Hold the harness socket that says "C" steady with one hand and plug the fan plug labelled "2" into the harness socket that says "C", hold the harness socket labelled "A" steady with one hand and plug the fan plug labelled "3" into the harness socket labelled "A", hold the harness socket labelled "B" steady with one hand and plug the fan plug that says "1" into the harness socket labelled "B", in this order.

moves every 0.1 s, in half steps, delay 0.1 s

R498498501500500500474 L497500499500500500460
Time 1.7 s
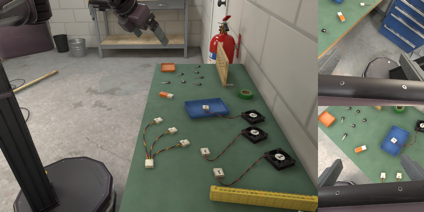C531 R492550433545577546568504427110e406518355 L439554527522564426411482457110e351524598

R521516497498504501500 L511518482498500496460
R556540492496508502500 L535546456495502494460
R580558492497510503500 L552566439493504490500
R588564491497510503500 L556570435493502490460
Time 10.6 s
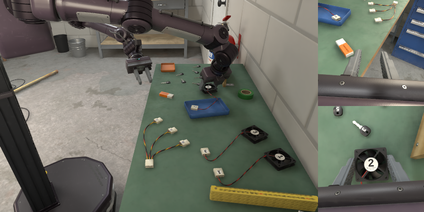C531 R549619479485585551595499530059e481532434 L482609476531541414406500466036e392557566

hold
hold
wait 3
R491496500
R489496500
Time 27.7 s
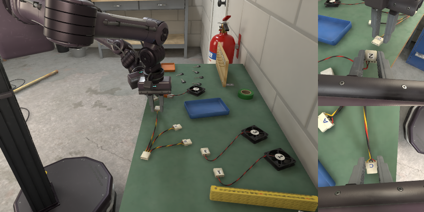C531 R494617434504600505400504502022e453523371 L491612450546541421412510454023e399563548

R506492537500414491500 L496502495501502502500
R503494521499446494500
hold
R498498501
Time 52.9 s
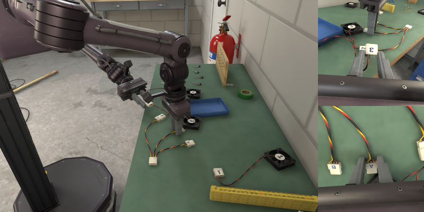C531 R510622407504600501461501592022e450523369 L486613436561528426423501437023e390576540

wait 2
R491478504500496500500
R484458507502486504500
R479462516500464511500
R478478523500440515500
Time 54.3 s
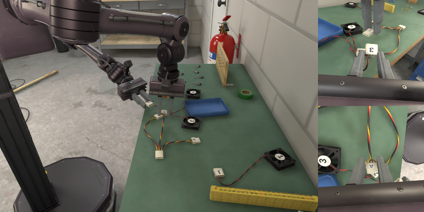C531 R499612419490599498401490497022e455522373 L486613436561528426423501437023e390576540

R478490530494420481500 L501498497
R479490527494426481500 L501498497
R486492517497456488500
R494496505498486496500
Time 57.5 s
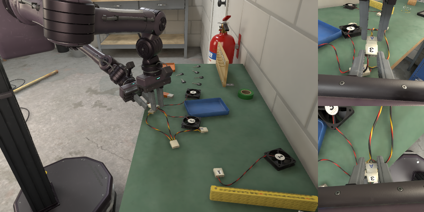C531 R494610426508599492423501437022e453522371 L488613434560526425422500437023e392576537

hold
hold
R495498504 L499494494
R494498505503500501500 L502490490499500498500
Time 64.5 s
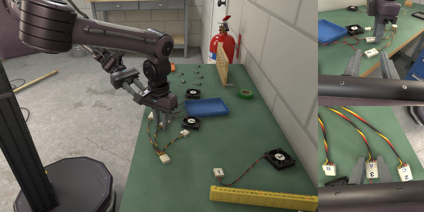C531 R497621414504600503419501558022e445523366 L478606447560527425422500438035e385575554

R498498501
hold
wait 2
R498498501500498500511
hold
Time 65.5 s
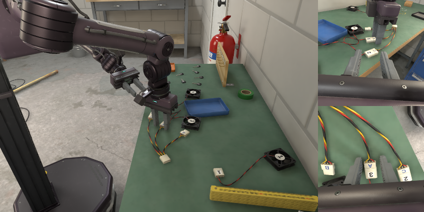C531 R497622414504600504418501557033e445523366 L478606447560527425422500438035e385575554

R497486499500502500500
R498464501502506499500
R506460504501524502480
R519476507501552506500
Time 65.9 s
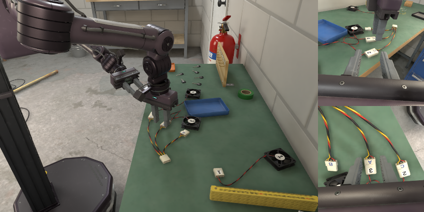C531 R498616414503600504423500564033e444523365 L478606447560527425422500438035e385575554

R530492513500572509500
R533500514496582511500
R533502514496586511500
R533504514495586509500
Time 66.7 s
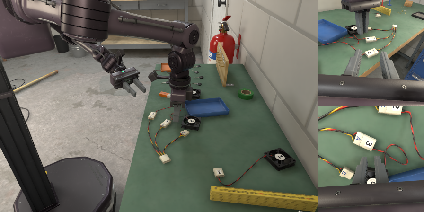C531 R511618419493600501514500599013e459522377 L478606447560527425422500438035e384575554

R524512496498502490500e509502509
R538504492498500486500
R551498490497502484500
R559498489496502482500
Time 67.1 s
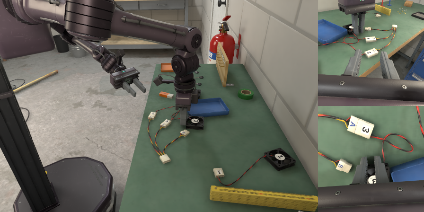C531 R520621417503600499517500598013e462522379 L478606447560527425422500438035e384575554

R563498489497502479500
R562498487497502479500
R559494489496502482500
R553492491496502482500
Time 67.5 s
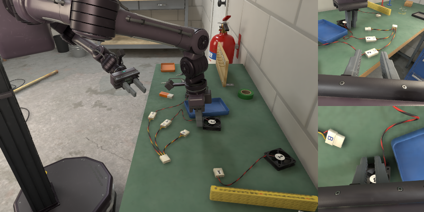C531 R533621415515599497519500598013e463522381 L478606447560527425422500438035e384575554

R534484493498502486500
R509472496499500492500
R496472500
R495484502
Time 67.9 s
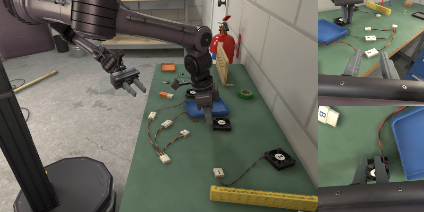C531 R539617414524597495519500598013e463522381 L478606447560527425422500438035e384575554

hold
hold
hold
hold
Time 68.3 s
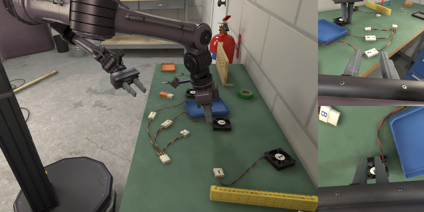C531 R539616414523597495519500598013e463522381 L478606447560527425422500438035e384575554

hold
R496496500
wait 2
R496498502
hold
R497498499497494499528 L502498499499498503500
R496496486490462502500 L522502486493486510500
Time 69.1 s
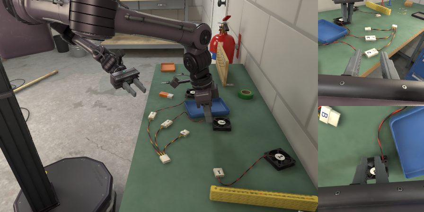C531 R538616414524597495519501598013e463522381 L478606447560527425422500437035e384575554

R495496474482428508500 L540506473488474517500
R496496467478414510500 L530504478492480512500
R496496467478412510500e503492503
R495496469478412510500 Le500504496
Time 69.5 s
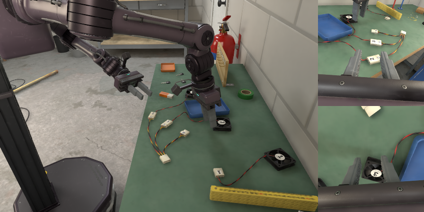C531 R538616408521598494466513593041e462522380 L484607442567529432431490428035e386578546

R494494472478410510500e503498503
R492496468479410512500e504494505 Le502500495
R497494469481410511500
R496496467482410513500
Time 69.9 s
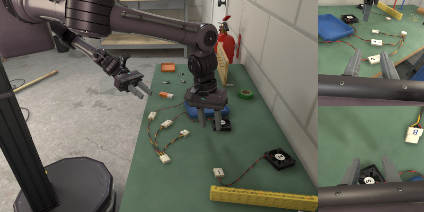C531 R537615401518598492414519547041e462520379 L484607443567528432431490428035e386578546

R496496467482412513500
R495496469482410513500
R495496469482410515500
R495494469485410516500
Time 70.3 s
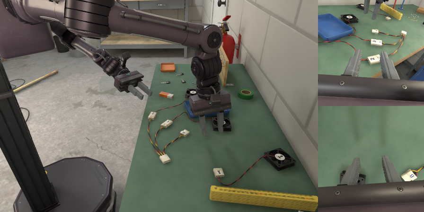C531 R537615394514598489403511478041e461520379 L484607443567528432431490428035e386578546

R495494469485410516500
R494496468485410516500
R494496468487410515500
R494496468488410517500
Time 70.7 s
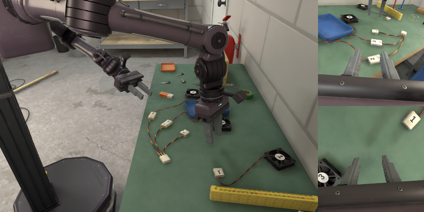C531 R537614387510599487439495421041e462520380 L484607443567528432431490428035e386578546

R494496468489410518500
R495496469489410518500
R495496469489410518500
R495494469490410518500
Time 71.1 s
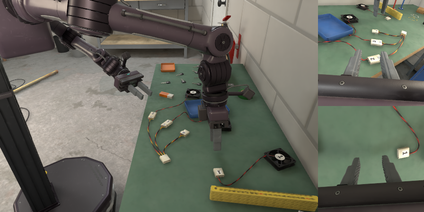C531 R536614378506598483515483403041e463520381 L484607443567528432431490428035e386578546

R495494469493410519500
R494496468492410521500
R494496468492410521500
R495494469494412520500
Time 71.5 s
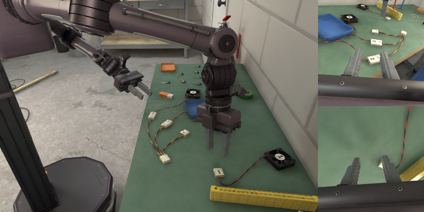C531 R536614372504598481570484430041e463520381 L484607443567528432431490428035e386578546

R494494468495412522500
R495496469495410522500
R494496472496416521500
R494496483498450514500
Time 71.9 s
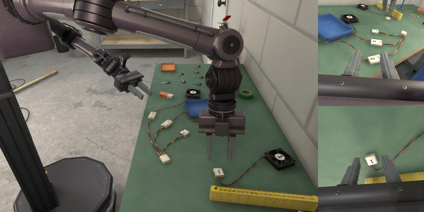C531 R535614365501598479600497491041e465519383 L484607443567528432431490428035e386578546

R495496494500482504500
hold
hold
hold
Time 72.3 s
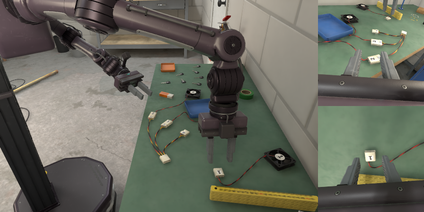C531 R535613363500598479600502506041e466519384 L484607443567528432431490428035e386578546

hold
hold
R497496503
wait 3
R490520498499500498492
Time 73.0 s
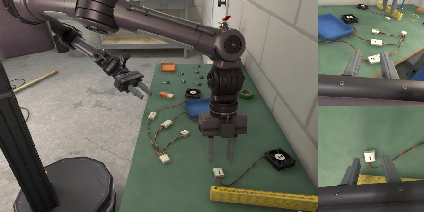C531 R535613364500598479600501506041e466519385 L484607443567528432431490428035e386578546

R489540494
R491536495502500499500
R495520502
R495506502
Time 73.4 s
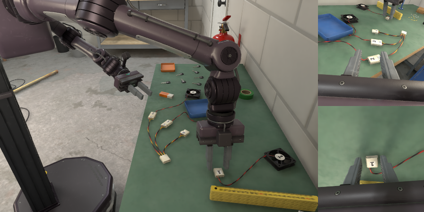C531 R534621363500598479600501505033e466521385 L484607443567529432431490428035e386578546

hold
R496496500
R497498499500500500467
hold
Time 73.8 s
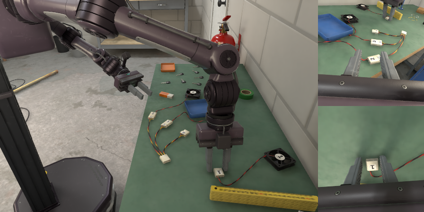C531 R534621363500598480600501505026e466522385 L484607443567528432431490428035e386578546

hold
hold
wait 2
R492470512499504498500
R486448528501512497500
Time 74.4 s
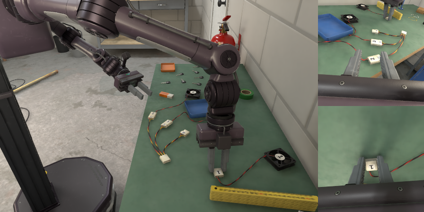C531 R534621363500598479600501505023e465521384 L484607443567528432431490428035e386578546

R471454548502538495500
R460472566503564492500
R452486579504578489500
R449492582503584488500
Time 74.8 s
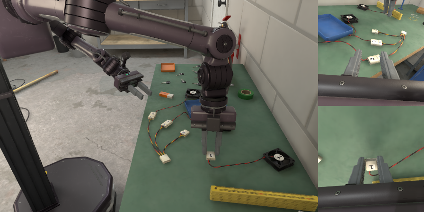C531 R530613373499598481597496478023e461519379 L484607443567528432431490428035e386578546

R448492585504588489500
R448492585504588489500
R448492585504590489500
R448492585505590491500
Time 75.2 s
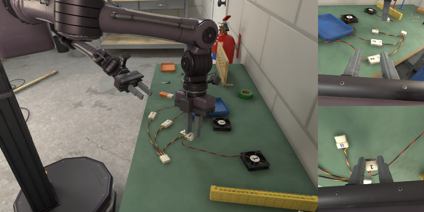C531 R518611394497599485556489418023e456521374 L484607443567528432431490428035e386578546

R448494585504590494500
R450494584502590495500
R450492584499588494500 L503500497
R448492585500590496500 L510504489
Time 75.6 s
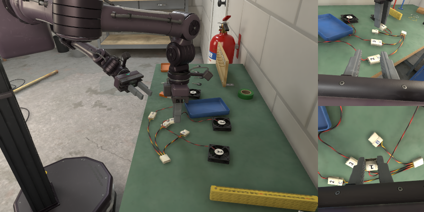C531 R508610410494599490498490401023e457521375 L484607443567528432431490428035e386578546

R450492584501590497500 L525510473498500501500
R454494578499584498500e521490521 L534514463e519494469
R470496546499552498500 L523508472e522496461
R490494516 Le507496481
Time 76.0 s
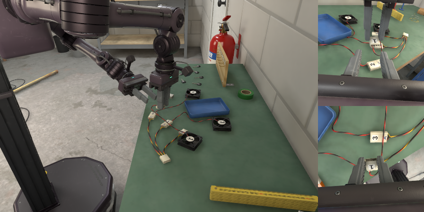C531 R498609428492599494437490423023e460520378 L490609437567528431431489428035e390577539

hold
L495500502
hold
hold
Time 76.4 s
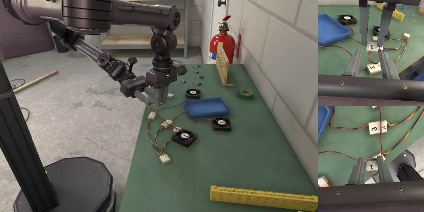C531 R497609430492599495431490428023e461518378 L491609436567528431431489428035e391577537

R500498500
R500498500 L498500501
hold
hold
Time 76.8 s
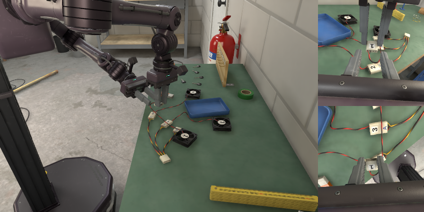C531 R497609430492599495431490428023e461518379 L491610436567528431431489428035e391577537

R497498499
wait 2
Le515486504
Le522478510
L503498497500500500497
L510504484503498501500
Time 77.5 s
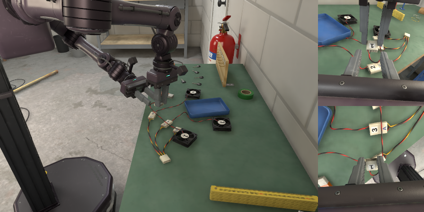C531 R497609430492599495431490428023e461518378 L491610436567528431431489428035e394574538

L513506481503496503500
L509504485
L504502494
L499500498
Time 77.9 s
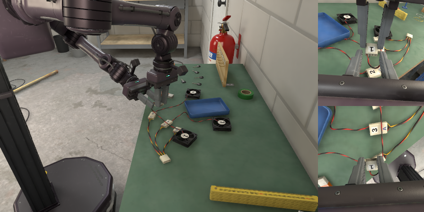C531 R497609430492600495431490428023e461518378 L494611433568530433433489427032e395573534

hold
L498498501500500500468
hold
hold
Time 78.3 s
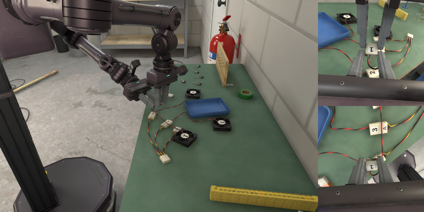C531 R497609430492599495431490428023e461518378 L494611433568530433433489427023e395573533

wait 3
R496498502500500500511
hold
hold
R497498499
hold
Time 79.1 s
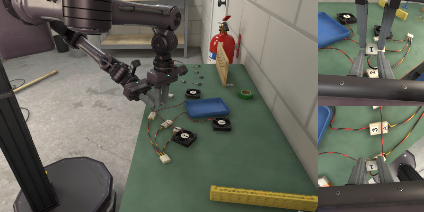C531 R497609430492599495431490428031e461518379 L494611433568530433433489427023e395573533

hold
R501492497500502500500
R507480490499506503500
R512476477498516505479e504484505 Le502500495
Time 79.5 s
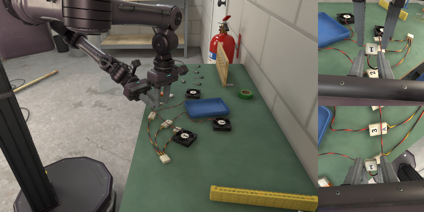C531 R498607429490599495430489429034e461518378 L494611433568530433433489427023e396573533

R514490454493540514500e511474515
R514504434487562519500e517472523
R512514424482572519500e521478528
R514514419477576513500e516486521
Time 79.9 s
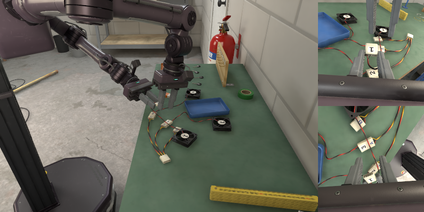C531 R501607418477597493412477458024e462514380 L494612433568530433433489427023e395573533

R511516418473576503500e510496513
R512516420470576492500e499506498
R512516420468576482500
R512518424469572475500
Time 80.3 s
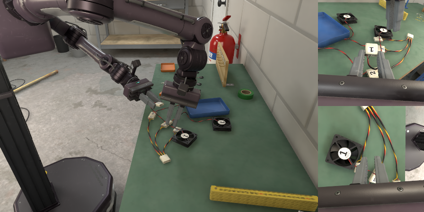C531 R505611400473596489405475520013e463513382 L494611433568530433433489427023e395573533

R511522438476562471500
R511524456483546472500e474530472
R508526479492526482500e490518487
R508526503502510490500e502508499
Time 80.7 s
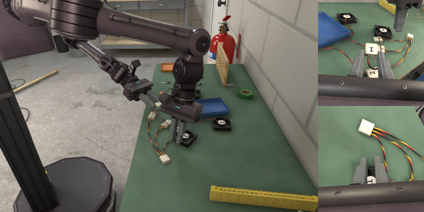C531 R508618387486598483421499561013e456521374 L494612432568530433433489427023e395574533

R516516521509502491500e505502502
R527506530512500488500e503502503 Le502498495
R536502536518500485500e504500505 L496496500
R536500536519500485500e503500503
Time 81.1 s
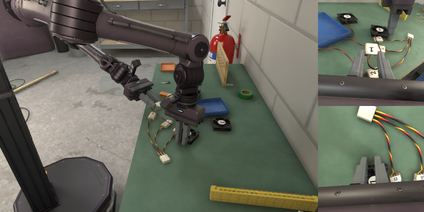C531 R513620392493599491422500562013e456522374 L494611433568530433433489427023e395574533

R534490531518498485500e500500500
R520482524513498490527e493500494
R497474517508496494500
R473470519506490495500
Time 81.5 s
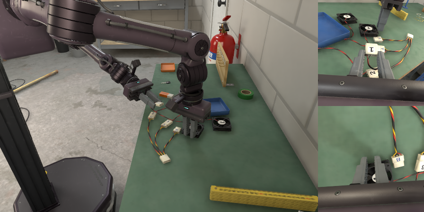C531 R520618398501600502421500561013e455522373 L494611433568530433433489427023e395574533

R452472530506482495500e460514470
R446480535505480496500e467510475
R466490522504488498500e484502490
R488498508
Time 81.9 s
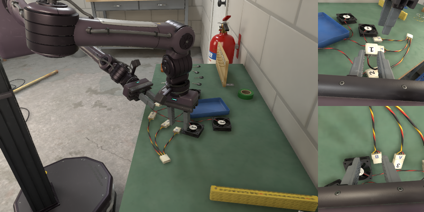C531 R511614404504600506414501551040e446525366 L494611432568530433433489427023e395573533

R499498503
hold
hold
hold
